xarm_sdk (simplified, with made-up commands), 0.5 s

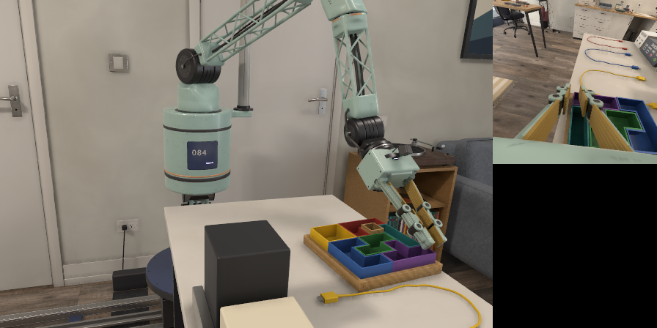R 959 395 78, 81 7 -58, 9 -100 0, 24. Camera 1596 -239 455, -93 27 -26, 27 96 3
arm.set_servo_cartesian([958.9, 395.0, 78.2, 179.7, -54.3, 5.5])
arm.set_gripper_position(116)

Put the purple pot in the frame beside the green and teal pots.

arm.set_servo_cartesian([920.8, 391.0, 150.3, 179.6, -54.0, 5.4])
